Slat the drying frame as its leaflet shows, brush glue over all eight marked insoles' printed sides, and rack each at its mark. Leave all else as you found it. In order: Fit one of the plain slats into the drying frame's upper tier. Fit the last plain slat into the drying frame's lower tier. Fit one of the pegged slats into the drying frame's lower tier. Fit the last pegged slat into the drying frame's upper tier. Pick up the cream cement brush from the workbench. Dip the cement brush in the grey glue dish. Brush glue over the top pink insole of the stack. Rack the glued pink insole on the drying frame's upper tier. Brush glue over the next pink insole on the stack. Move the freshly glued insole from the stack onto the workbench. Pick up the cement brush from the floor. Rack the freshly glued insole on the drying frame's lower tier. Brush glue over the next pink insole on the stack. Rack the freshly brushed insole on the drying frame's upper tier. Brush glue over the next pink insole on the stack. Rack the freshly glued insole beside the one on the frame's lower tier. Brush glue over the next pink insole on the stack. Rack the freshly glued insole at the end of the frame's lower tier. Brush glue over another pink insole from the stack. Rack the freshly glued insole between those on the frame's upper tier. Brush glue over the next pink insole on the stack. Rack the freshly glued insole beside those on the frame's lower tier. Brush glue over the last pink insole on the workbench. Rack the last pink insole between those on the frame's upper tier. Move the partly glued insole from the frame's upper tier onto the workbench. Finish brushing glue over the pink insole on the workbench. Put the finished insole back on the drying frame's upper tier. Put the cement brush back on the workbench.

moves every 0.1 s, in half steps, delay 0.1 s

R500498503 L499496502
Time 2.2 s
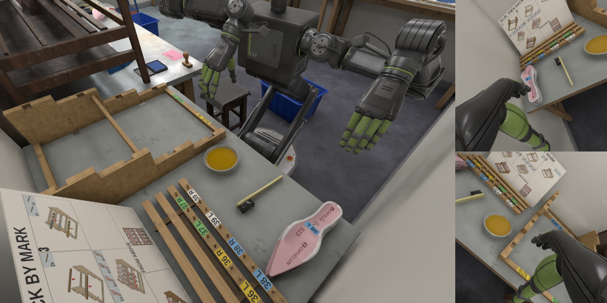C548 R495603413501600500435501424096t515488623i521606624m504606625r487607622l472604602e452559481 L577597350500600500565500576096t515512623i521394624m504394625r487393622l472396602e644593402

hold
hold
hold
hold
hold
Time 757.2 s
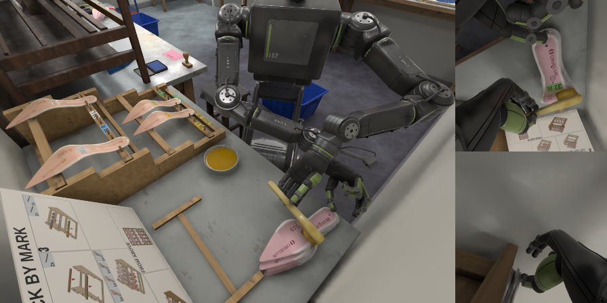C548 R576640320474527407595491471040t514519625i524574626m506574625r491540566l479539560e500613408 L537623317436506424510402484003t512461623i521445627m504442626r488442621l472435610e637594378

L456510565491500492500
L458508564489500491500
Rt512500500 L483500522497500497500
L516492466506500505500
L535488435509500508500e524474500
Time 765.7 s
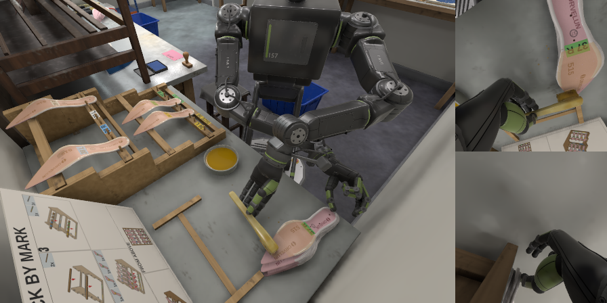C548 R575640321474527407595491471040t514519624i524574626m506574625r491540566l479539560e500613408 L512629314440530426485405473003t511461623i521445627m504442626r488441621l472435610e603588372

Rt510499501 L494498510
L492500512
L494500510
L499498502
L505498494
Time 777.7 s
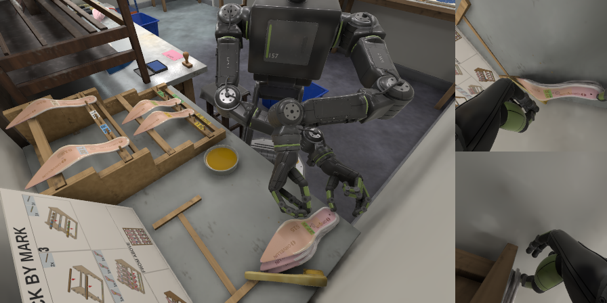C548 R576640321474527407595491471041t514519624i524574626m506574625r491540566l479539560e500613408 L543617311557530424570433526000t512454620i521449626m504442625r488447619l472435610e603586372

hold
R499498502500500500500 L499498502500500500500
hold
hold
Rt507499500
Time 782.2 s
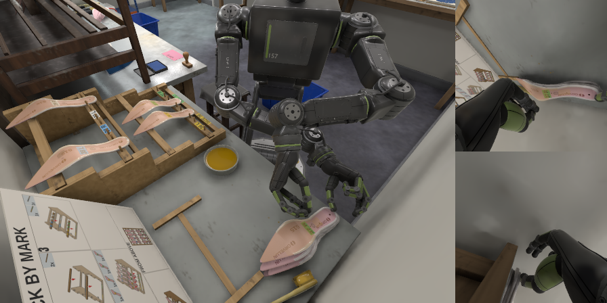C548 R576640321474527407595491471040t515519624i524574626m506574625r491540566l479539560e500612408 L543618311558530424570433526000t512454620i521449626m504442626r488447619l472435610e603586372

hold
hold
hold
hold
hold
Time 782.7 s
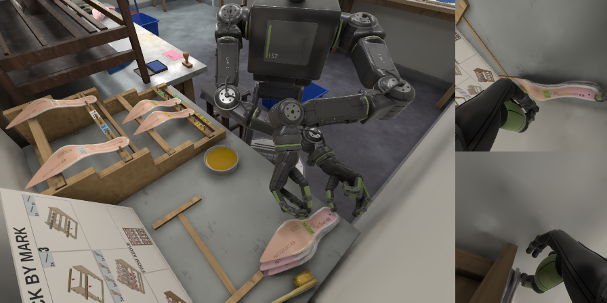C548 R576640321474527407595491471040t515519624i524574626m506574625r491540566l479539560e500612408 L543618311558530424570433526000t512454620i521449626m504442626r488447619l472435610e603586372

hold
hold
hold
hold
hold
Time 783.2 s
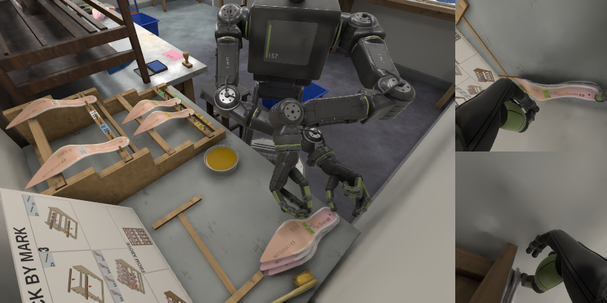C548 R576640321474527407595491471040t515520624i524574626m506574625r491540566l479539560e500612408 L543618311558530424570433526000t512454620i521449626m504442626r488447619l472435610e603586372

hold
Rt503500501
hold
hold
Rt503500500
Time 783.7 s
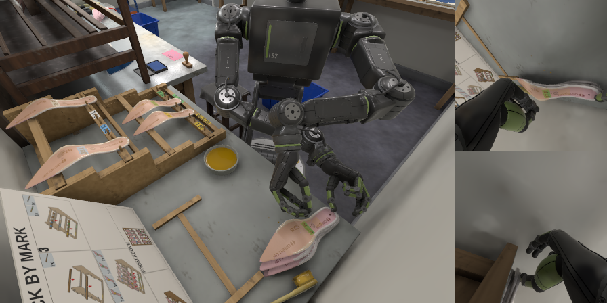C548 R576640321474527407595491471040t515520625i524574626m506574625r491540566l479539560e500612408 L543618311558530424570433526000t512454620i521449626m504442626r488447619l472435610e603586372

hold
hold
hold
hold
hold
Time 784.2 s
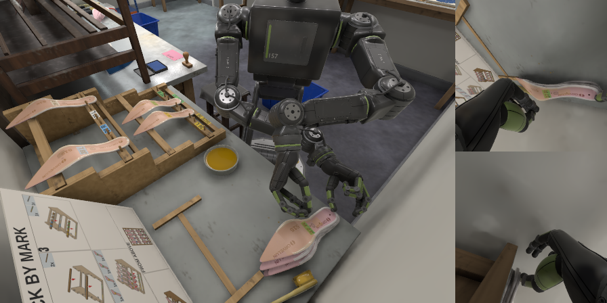C548 R576640321474527407595491471040t515520625i524574626m506574625r491540566l479539560e500612408 L543618311558530424570433526000t512454620i521449626m504442626r488447619l472435610e603586372

hold
hold
hold
hold
hold
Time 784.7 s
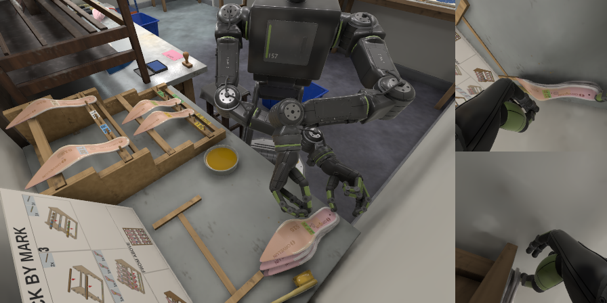C548 R576640321474527407595491471040t515520625i524574626m506574625r491540566l479539560e500612408 L543618311558530424570433526000t512454620i521449626m504442626r488447619l472435610e603586372

Rt503499499
hold
hold
R499486502 L498470506t503518504i500489500m500493500r499489502l500497500
R496476502 L494440513500502497500t503519504i500484500m500492500l500495500
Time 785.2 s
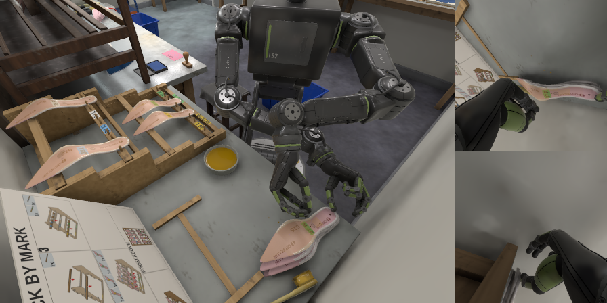C548 R576639320474527407595491471040t516519624i524574626m506574625r491540566l479539560e499612407 L543615311558530424570433526000t512456621i521449626m504441626r488445620l472435610e603585372

R496480502t501500501 L487422534501508490500r499489502
Rt498500501 L480416557502514483500r500494501
Re501498498 L477420575501520477500e484432500
R500496503 L476428582501522472500e483422504
L476430585502522470500e474422509
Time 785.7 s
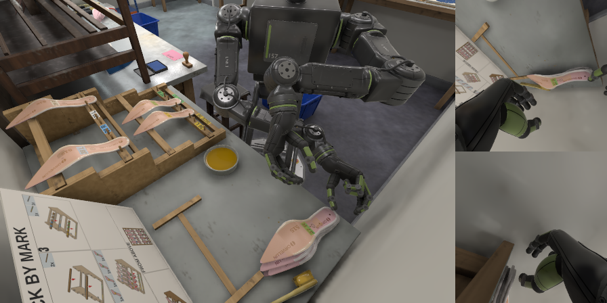C548 R575637320474527407595491471041t515519625i524574626m506574625r491540566l479539560e499611407 L537595326550521416560422516024t515473624i522433626m504434626r488433622l472430610e600570371

R500496503 L473432585504522471500e471418515
R502484504 L474434575504522471500e473410522
R502476507501500498500 L475436566507524471500e475410529
R498474506505502494500 L477436554510526474500e480412533
R492478503512504489500 L476440546511526475500e484430531
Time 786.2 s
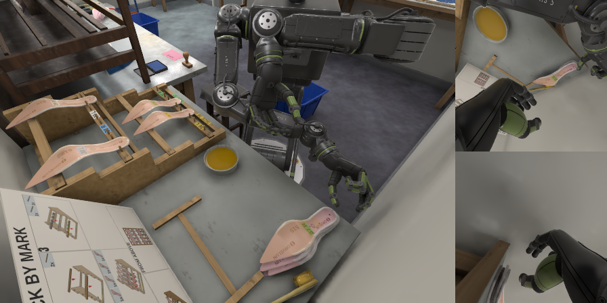C548 R575634321474529408595490470040t515519625i524574626m506574625r491540566l479539560e498609406 L530577344535514407539408501024t515473624i522433626m504434626r488433622l472430610e593546378

R486476501520508486500 L476442537511526475500e482444530
R480472501524510481500 L477444533511526475500e485446532
R479470503527510478500 L476444527510526477500e486454531
R476472503528512480500e482456484 L477444523511526478500e485466527
R476472503530514481500e483452486 L479446521513526476500e484464531
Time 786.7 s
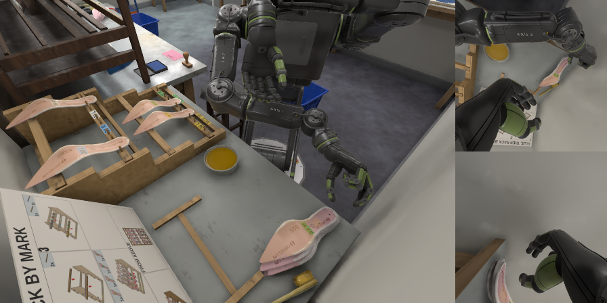C548 R570628322473554420589482458040t515519625i524574626m506574625r491540566l479539560e493601403 L523562352515519403515402484024t515473624i522433626m504434626r488433622l472430610e589533386

R473474500529514482500e487466491 L479446518513526476500e482464532
R472478499529514482500e488476495 L477446517513526476500e478472528
R467480498530516484500e488476495 L477446517513526476500e478472531
R462484498530518487500 L479450518511526478500e477472536
R457488497530518489500 L481452515510524479500e477478533
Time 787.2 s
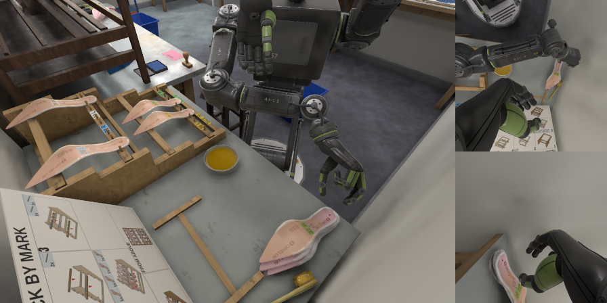C548 R561624322473578443579484440040t515519625i524574626m506574625r491540566l479539560e490593401 L516549357497529404487405471024t515473624i522433626m504434626r488433622l472430610e583524395

R454492495529518491500 L488466511508516485500
R450494493528520492500 L493480508504510493500
R438496491528522492500 L496490505501506496500
R427496489525524490500
R411494486516526485500
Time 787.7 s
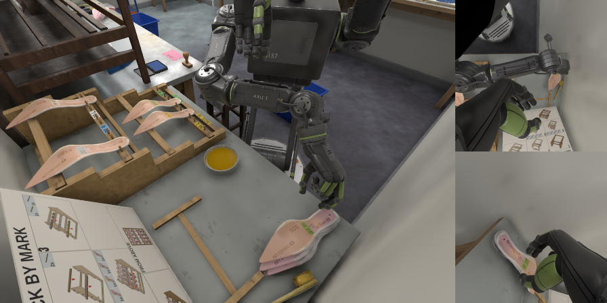C548 R545624320472592471564496423040t515519625i524574626m506574625r491540566l479539560e486589401 L513544358491534406476408469024t515473624i522433626m504434626r488433622l472430610e580522398

R398492486507526482500
R391494485503526481500
R394494485500526482500
R398492483497524482500
R407492485499522483500
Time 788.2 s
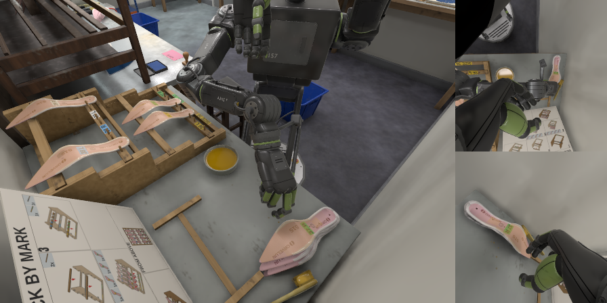C548 R517623316483596480542489410040t515519625i524574626m506574625r491540566l479539560e471592407 L513544358491534406476408469024t515473624i522433626m504434626r488433622l472430610e580522398

R433494492499516489500
R461496496498510493500
R483496498 L504498501
hold
hold
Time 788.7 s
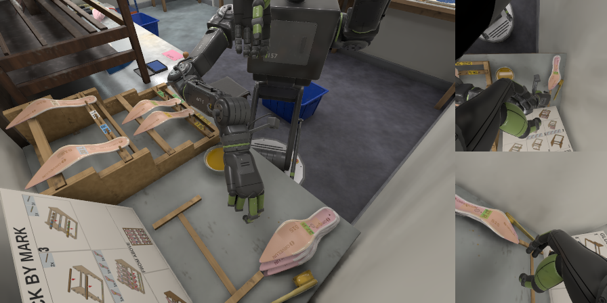C548 R506622314487597481533486407040t515519625i524574626m506574625r491540566l479539560e466593410 L513544358491534406476408469024t515473624i522433626m504434626r488433622l472430610e580522398

hold
hold
hold
R504498501 L504498501
R507498501 L506498502
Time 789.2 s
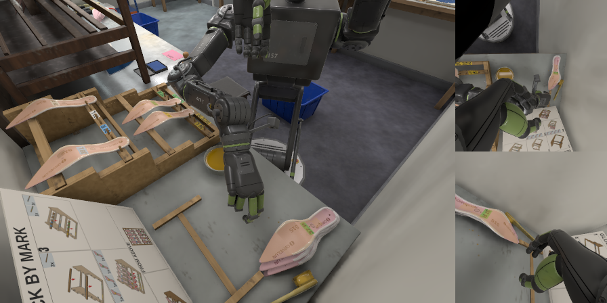C548 R507622314487597481534486407040t515519625i524574626m506574625r491540566l479539560e467593410 L513544358491534406476408469024t515473624i522433626m504434626r488433622l472430610e580522398

hold
hold
hold
hold
B502501500
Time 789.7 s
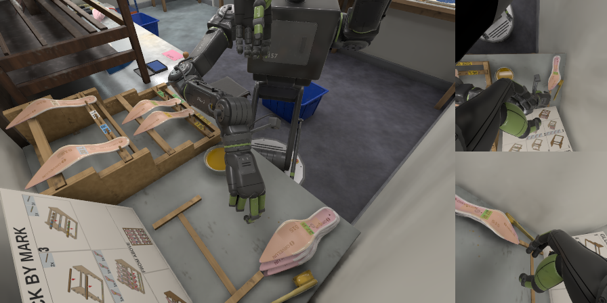C548 R507622314487597481533486407040t515519625i524574626m506574625r491540566l479539560e467593409 L514544358491534406476408469024t515473624i522433626m504434626r488433622l472430610e581522398

B510503502
B523506505
B535510508
B543513509
B546513510
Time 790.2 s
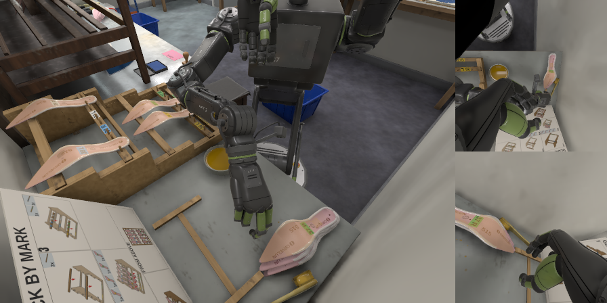C548 R511622299488597480535486408040t515519625i524574626m506574625r491540566l479539560e469593393 L517544343493534406477408469024t515473624i522433626m504434626r488433622l472430610e583522384

B544512509
B536510508
B525507505
B512504503
hold
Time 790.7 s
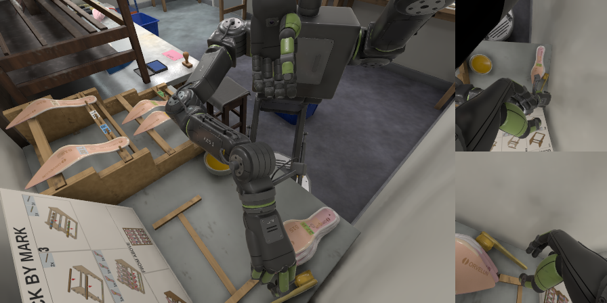C548 R516622279488597481538486408040t515519625i524574626m506574625r491540566l479539560e471593374 L520544324495534406478408468024t515473624i522433626m504434626r488433622l472430610e586521368

hold
R500498503
hold
L502502491
hold
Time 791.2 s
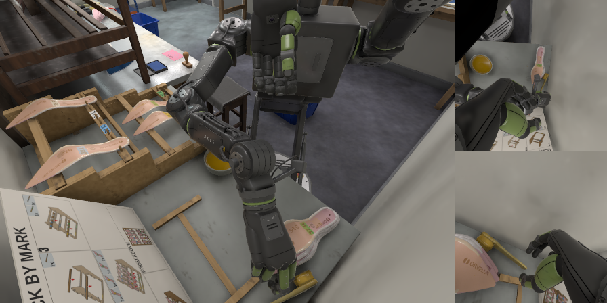C548 R516622280488597480538486408040t515519625i524574626m506574625r491540566l479539560e471593374 L520544325495534406478408468024t515473624i522433626m504434626r488433622l472430610e585522368

hold
hold
hold
hold
hold
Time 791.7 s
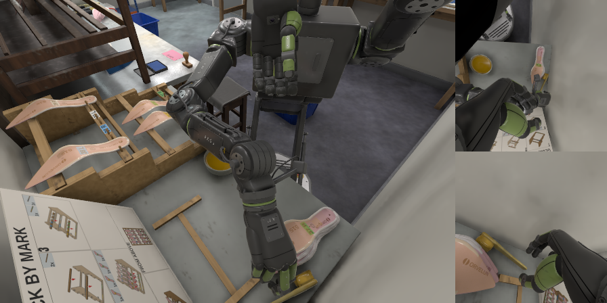C548 R516622281488597480538486408040t515519625i524574626m506574625r491540566l479539560e471593374 L521544325495534406478408468024t515473624i522433626m504434626r488433622l472430610e586522368

hold
hold
hold
hold
hold
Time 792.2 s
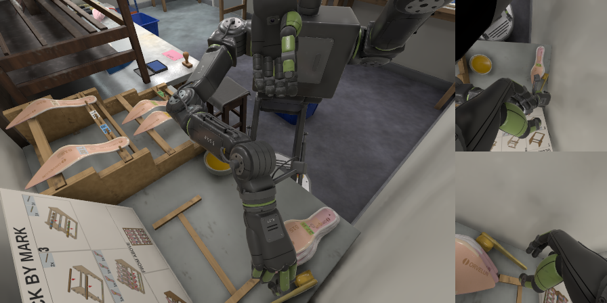C548 R516622280488597480538486408040t515519625i524574626m506574625r491540566l479539560e471593374 L520544325495534406478408468024t515473624i522433626m504434626r488433622l472430610e586522368

hold
hold
hold
hold
hold
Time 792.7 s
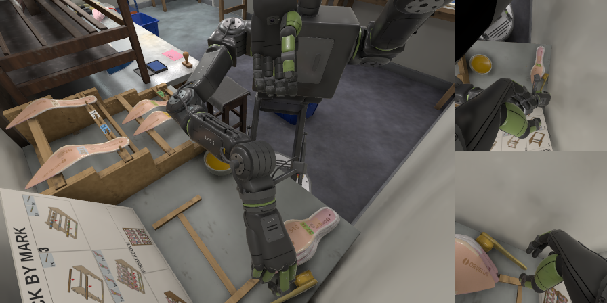C548 R516622280488597480538486408040t515519625i524574626m506574625r491540566l479539560e471593374 L520544325495534406478408468024t515473624i522433626m504434626r488433622l472430610e586522368

hold
hold
hold
hold
hold
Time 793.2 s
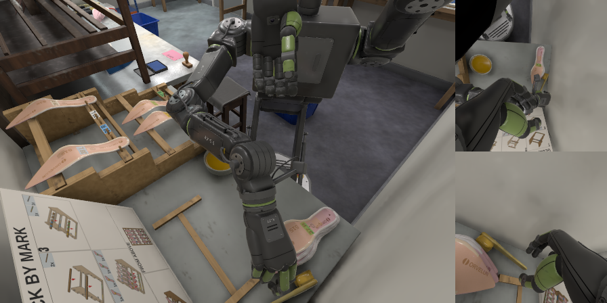C548 R516622280488597480538486408040t515519625i524574626m506574625r491540566l479539560e471593374 L520544325495534406478408468024t515473624i522433626m504434626r488433622l472430610e586522368

hold
hold
hold
hold
hold
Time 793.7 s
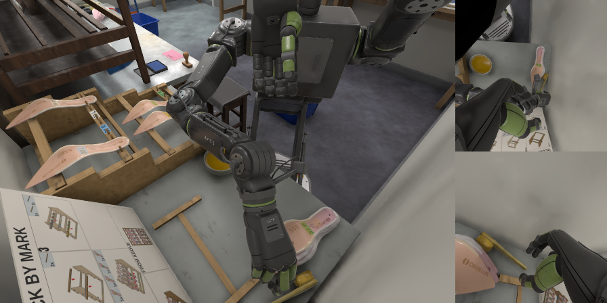C548 R516622280488597480538486408040t515519625i524574626m506574625r491540566l479539560e471593374 L520544325495534406478408468024t515473624i522433626m504434626r488433622l472430610e586522368

hold
hold
hold
hold
hold
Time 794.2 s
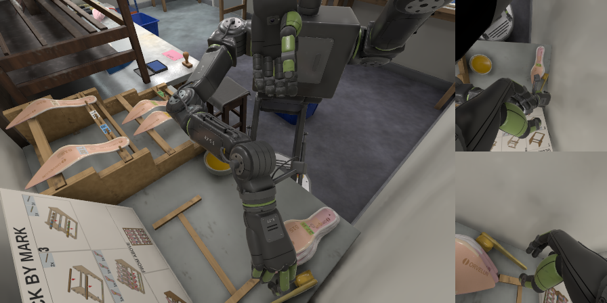C548 R516622280488597480538486408040t515519625i524574626m506574625r491540566l479539560e471593374 L520544325495534406478408468024t515473624i522433626m504434626r488433622l472430610e586522368

hold
hold
hold
hold
hold
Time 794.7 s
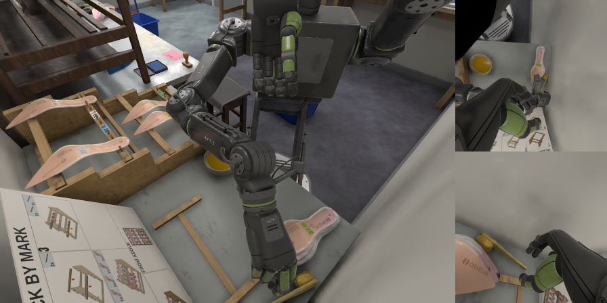C548 R516622280488597480538486408040t515519625i524574626m506574625r491540566l479539560e471593374 L520544325495534406478408468024t515473624i522433626m504434626r488433622l472430610e586522368

hold
R502508489t500506500i500494500m500495500
R501522474500502500500
R501538459501502498500m500495500
R501546450500502497500t500508498i500496499m500496499r499500499l500500499
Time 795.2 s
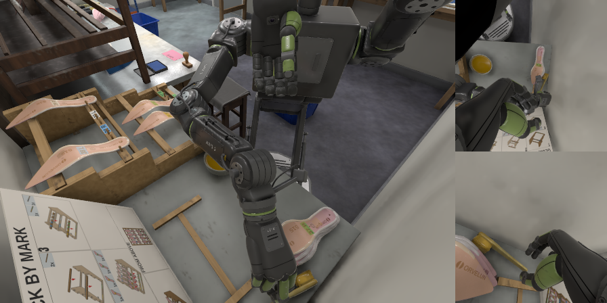C548 R516627275488598481537487408030t515524625i524568626m506569625r491540566l479539560e476594372 L520544325495534406478408468024t515473624i522433626m504434626r488433622l472430610e586522368

R501546459498502499500t500501500i500500499m500499500r499500500l499500500
R503542476l500500501
R503534487i500501501l500500501
R502526494
R504512498
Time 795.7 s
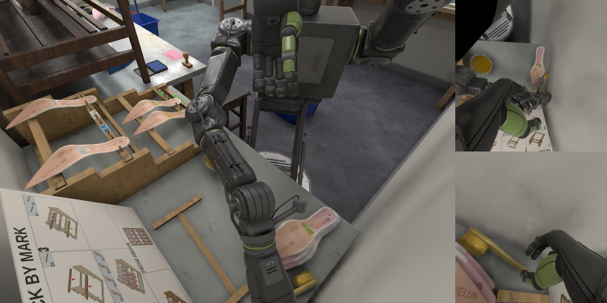C548 R516638268489598481536486408028t515525625i524568626m506568625r490540566l478539560e485596369 L521544325495534406478408468024t515473624i522433626m504434626r488433622l472430610e586522368

R502502501
hold
hold
hold
hold
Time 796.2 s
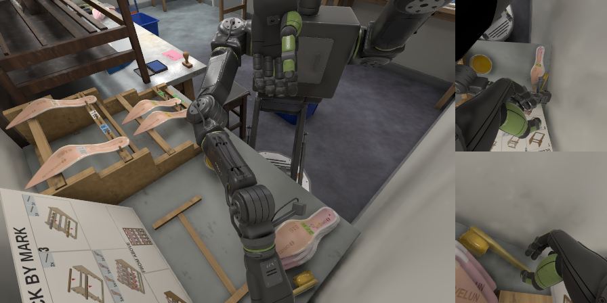C548 R516639268489597481536486408028t515525625i524568626m506568625r490540566l478539560e485596370 L521544325495534406478408468024t515473624i522433626m504434626r488433622l472430610e586522368

hold
hold
hold
hold
hold
